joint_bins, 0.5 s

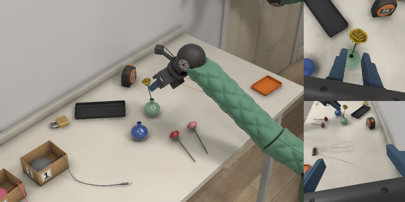R joints 42 44 -17 132 -111 77 4, 680 -181 279, 60 64 -48, 77 -62 12, 110. L joints 53 35 -32 95 -121 83 -9, 943 239 125, 51 -37 -78, -66 -75 -7, 26. Torso joints 524. Camera 933 1573 1140, 1 -78 -63, -100 -1 -1

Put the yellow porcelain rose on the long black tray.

128 128 128 128 128 128 128 255 125 122 124 118 122 119 123 43 128
